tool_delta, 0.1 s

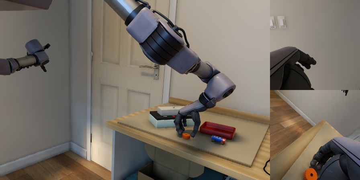R 217 315 786, 1 100 0, -84 0 55, 34, tips 15 22 124, 23 70 125, 5 72 125, -13 71 122, -33 70 110. L -587 146 1309, 9 78 62, 87 24 -44, 96, tips 15 12 123, 26 -105 124, 5 -106 125, -16 -106 122, -40 -102 103. Base. Camera 1151, 1 20 98, 100 -5 0

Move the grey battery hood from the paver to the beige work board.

R493506481500494509509t500497500i501504500m500504500r500504500l499505500 L500500500 B500500500
